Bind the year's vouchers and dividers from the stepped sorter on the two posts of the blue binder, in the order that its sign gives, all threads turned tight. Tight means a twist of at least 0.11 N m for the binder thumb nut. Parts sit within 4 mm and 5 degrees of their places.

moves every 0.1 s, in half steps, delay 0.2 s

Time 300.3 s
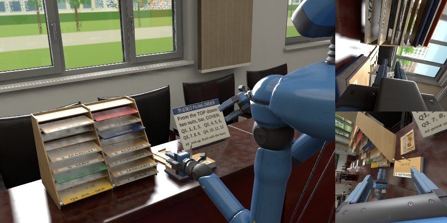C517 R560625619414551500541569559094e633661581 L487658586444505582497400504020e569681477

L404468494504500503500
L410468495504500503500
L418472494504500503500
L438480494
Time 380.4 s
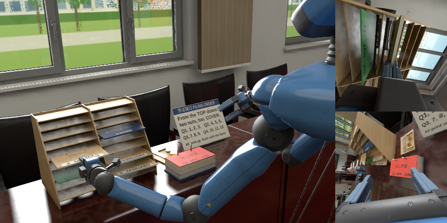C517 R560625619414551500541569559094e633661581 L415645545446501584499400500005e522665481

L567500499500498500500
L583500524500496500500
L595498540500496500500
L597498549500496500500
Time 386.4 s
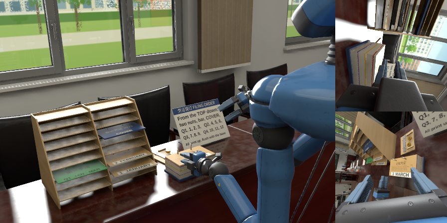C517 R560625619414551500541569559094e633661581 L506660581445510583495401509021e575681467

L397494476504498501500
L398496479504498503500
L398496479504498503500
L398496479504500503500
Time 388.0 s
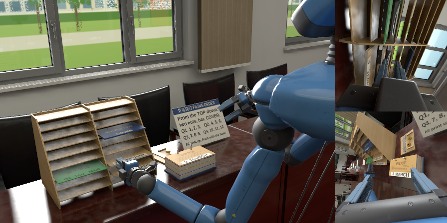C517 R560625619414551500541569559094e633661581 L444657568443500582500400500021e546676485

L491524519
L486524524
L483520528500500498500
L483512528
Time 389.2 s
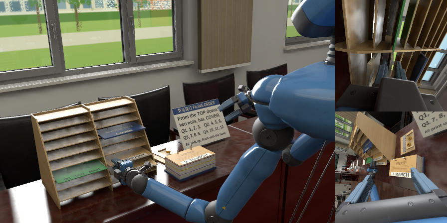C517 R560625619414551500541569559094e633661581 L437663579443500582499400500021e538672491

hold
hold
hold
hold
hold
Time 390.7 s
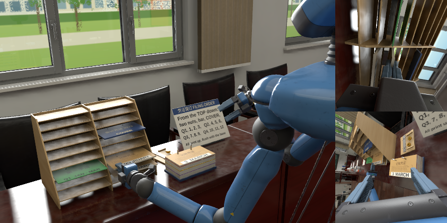C517 R560625619414551500541569559094e633661581 L446663565443501582499400501005e548677484

L544498443
L543494465
L549492488500498500500
L564486517
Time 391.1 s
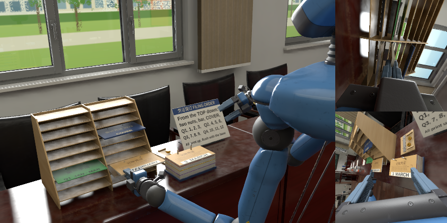C517 R560625619414551500541569559094e633661581 L455662555443501582499400500005e560680477

L579480538500498498500
L585478549
L584480553500502498500
L584482557
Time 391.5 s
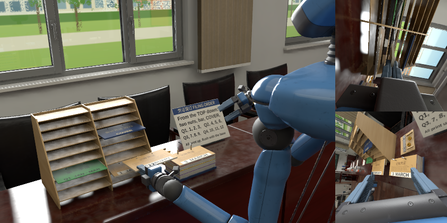C517 R560625619414551500541569559094e633661581 L471659562442502581498400501005e570681473

L581482560500502500500
L581484562502504500500
L583486563502504500500
L583490563502504502500
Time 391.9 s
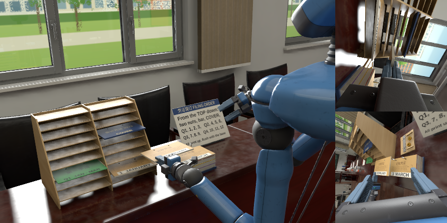C517 R560625619414551500541569559094e633661581 L489655575443502582498400501005e573681471

L579492560
L570500554
L557508544502500500500
L534518526
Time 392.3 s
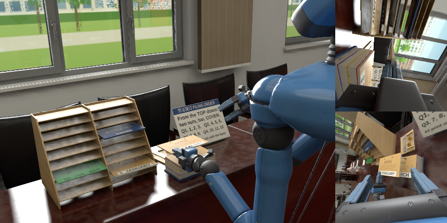C517 R560625619414551500541569559094e633661581 L507654588444501583499400501005e573681472

L512522510
L502516500
hold
hold
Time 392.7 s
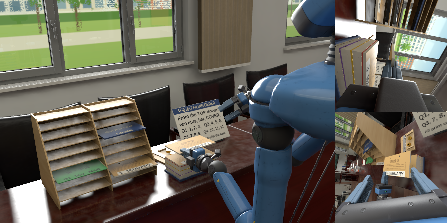C517 R560625619414551500541569559094e633661581 L512658592444501583499400500005e573681472

L500498500
L500500500502500500500
L498506500
L498512498502500500500
L498518498
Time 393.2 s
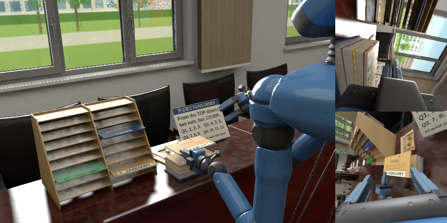C517 R560625619414551500541569559094e633661581 L511659592444500583500400500005e573681472

L500520500
L500518500496500501500
L500514500491500505500
L500510500491500505500
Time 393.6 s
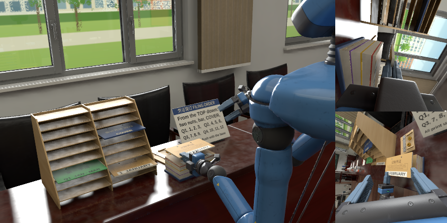C517 R560625619414551500541569559094e633661581 L511664592444501583501400502005e573681471

L500508500491500503500
L500504500
hold
L500498500500500500500
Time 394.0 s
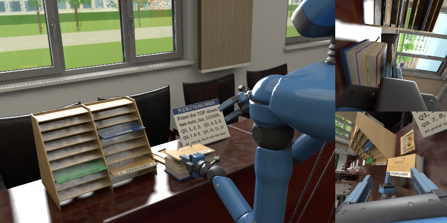C517 R560625619414551500541569559094e633661581 L511665592444505583503400507005e573681471

hold
hold
L500500500500500500512
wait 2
L500498500
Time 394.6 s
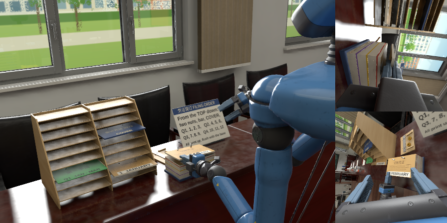C517 R560625619414551500541569559094e633661581 L511665592444505583503400508005e573681471

hold
hold
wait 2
L509500485
L519498473
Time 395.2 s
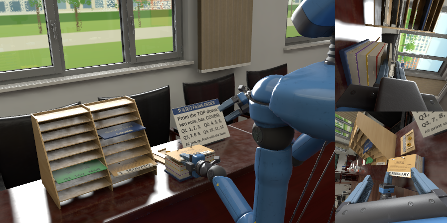C517 R560625619414551500541569559094e633661581 L511665592444505583503400508018e573681471

L524496464
L522494457500500500503
L496494455
L465494455500502498500
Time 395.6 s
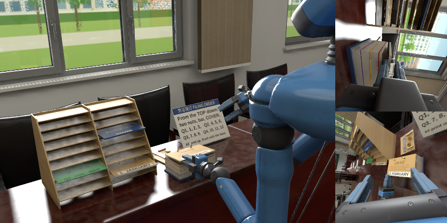C517 R560625619414551500541569559094e633661581 L516665584444505583503400508017e576681463

L440496461502502498500
L424498469502502498500
L413502475503500496500
L406504480504500499500
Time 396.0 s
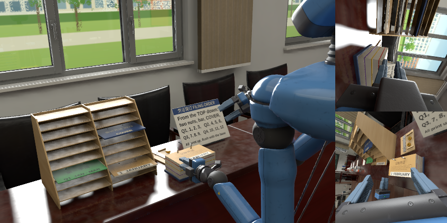C517 R560625619414551500541569559094e633661581 L504664576446505584501400507021e579680462

L401506485504502499500
L396506488504504499500
L398506491506504499500
L408506490506504501500
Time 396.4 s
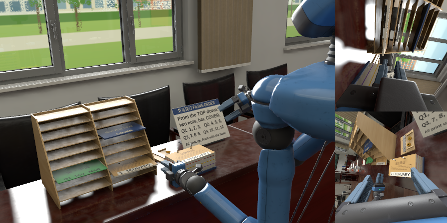C517 R560625619414551500541569559094e633661581 L484665573447503585500400504021e572681472

L430504492504502501500
L454502496504502501500
L478500498
hold
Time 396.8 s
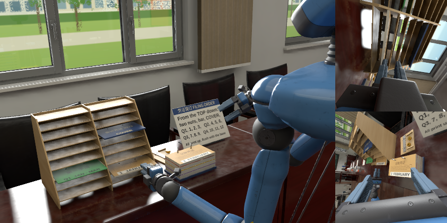C517 R560625619414551500542569559094e633661581 L466666571449500586500400500021e562680478

hold
hold
hold
hold
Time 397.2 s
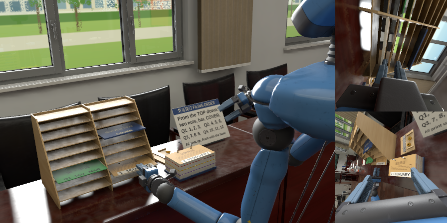C517 R560625619414551500541569559094e633661581 L464666571449499586501400499021e561680478

L502500500
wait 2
L500500500
hold
L500502502
L494510509498500498500
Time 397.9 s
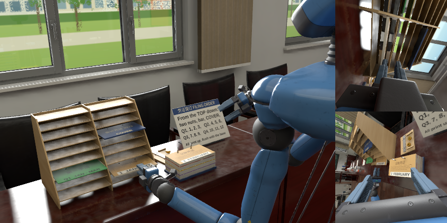C517 R560625619414551500541569559094e633661581 L465667571449499586501400499021e561680478

L491520517
L486524524
L483522528
L483512530
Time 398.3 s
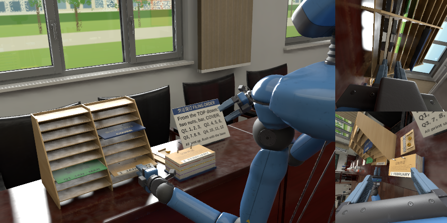C517 R560625619414551500541569559094e633661581 L463670574449500586500400500021e559679480

L485506528
L486500524
L486500520
L492498513
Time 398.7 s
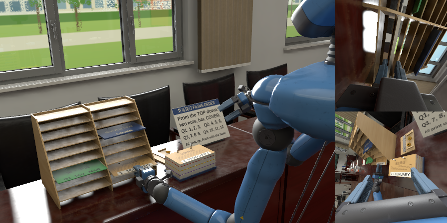C517 R560625619414551500541569559094e633661581 L459672581449500586500400500021e554678484

L499500504
hold
L500498498500500500480
L500498500
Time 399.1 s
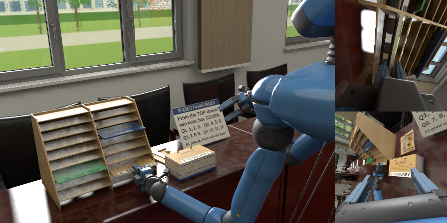C517 R560625619414551500541569559094e633661581 L458672582449500586500400500021e553677485

L500500500
hold
hold
hold
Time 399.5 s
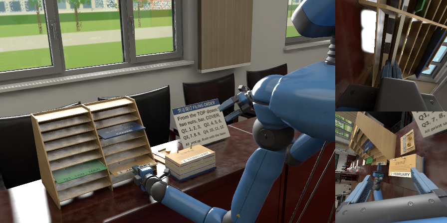C517 R560625619414551500541569559094e633661581 L458672582449501586499400500006e553677485

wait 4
L500496500
hold
hold
hold
L508498487
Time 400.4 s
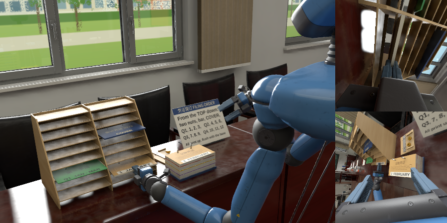C517 R560625619414551500541569559094e633661581 L458672582449501586499400500005e553677486

L517496474
L527496460
L537496448
L546498435
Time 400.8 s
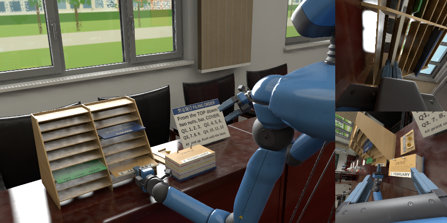C517 R560625619414551500541569559094e633661581 L463672576449501586499400501005e557679482

L549496429
L545498437
L541496452
L543482483502498498500
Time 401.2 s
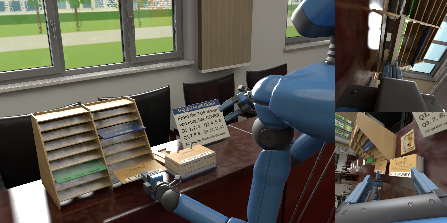C517 R560625619414551500541569559094e633661581 L472672562449501586499400501005e570681473

L555470513503498496500
L567462536505498497500
L577458550505500497500
L578458556
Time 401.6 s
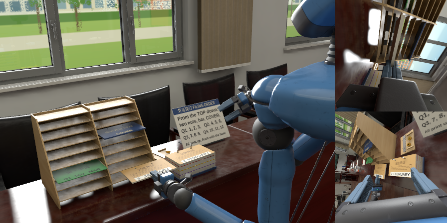C517 R560625619414551500541569559094e633661581 L484666564448500585497400499005e578681468

L575462559502502500500
L571470561500504502500
L567476560
L565482562
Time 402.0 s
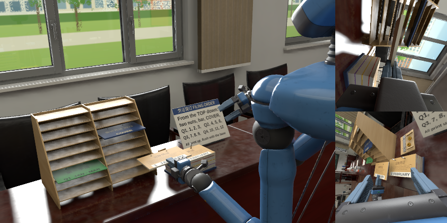C517 R560625619414551500541569559094e633661581 L500658576449500586497400498005e577681465

L564486564498500502500
L566490566497498504500
L568492566499496504500
L563496561500494502500
